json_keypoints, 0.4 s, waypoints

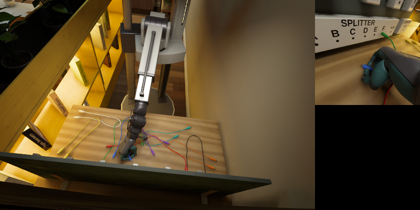R 740 -195 -3, 42 21 -88, 44 -90 0, 0, tips 18 36 104, 19 57 102, 6 34 82, -8 30 74, -16 31 65. Base. Camera 1011 -160 899, -57 15 -81, 12 99 9
{"arm": {"points": [689.7, -220.1, 103.2, 735.8, -186.2, -2.7, 744.6, -204.2, -2.8], "thumb": [18.4, 35.9, 103.7], "index": [19.2, 56.9, 102.4], "middle": [6.3, 33.5, 81.6], "ring": [-8.2, 30.0, 73.9], "little": [-16.5, 30.9, 64.8]}, "base": [0.0, 0.0, 0.000]}

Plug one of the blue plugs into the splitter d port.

{"arm": {"points": [692.9, -225.1, 152.3, 739.0, -191.2, 46.4, 747.8, -209.2, 46.4], "thumb": [18.9, 42.9, 99.6], "index": [20.3, 51.4, 100.2], "middle": [7.4, 31.4, 75.1], "ring": [-8.1, 28.3, 67.7], "little": [-15.3, 29.5, 59.3]}, "base": [-0.8, -0.3, 0.000]}
